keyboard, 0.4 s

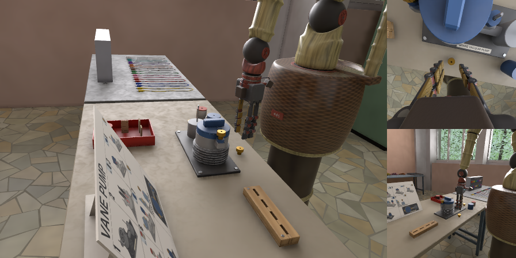R 207 415 894, 0 100 0, -51 0 86, 43. Base. Camera 515, 3 43 90, 100 -7 0

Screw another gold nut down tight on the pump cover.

> d2 f12 w1 q7
